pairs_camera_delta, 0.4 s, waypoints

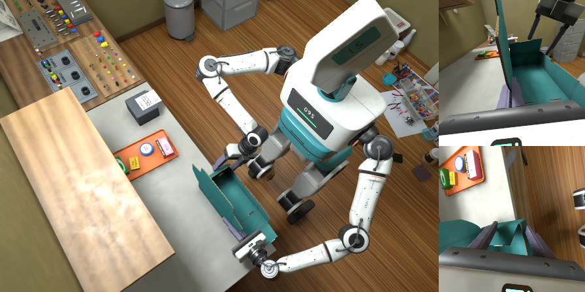R 21 91 1354, -46 49 74, 86 2 52, 80. L 29 292 1273, -58 -55 60, 80 -51 31, 3. Base. Camera 2120, 4 -46 -89

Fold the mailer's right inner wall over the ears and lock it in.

R: position x=+22 y=+32 z=-12 rotation rx=+0.7 ry=+3.6 rz=-2.8 grip=-1 | L: position x=-1 y=-3 z=+5 rotation rx=+0.0 ry=+0.2 rz=+0.3 grip=-3 | base forward=+0 left=+0 turn_left=+0.0
